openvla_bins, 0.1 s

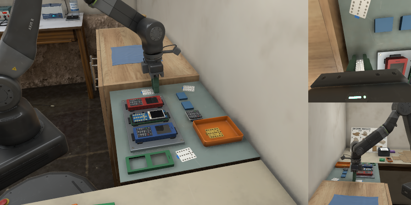R 6 -57 915, 7 83 56, 21 54 -82, 20. Camera 469, -1 -83 -55

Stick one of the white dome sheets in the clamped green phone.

125 128 128 128 128 128 47
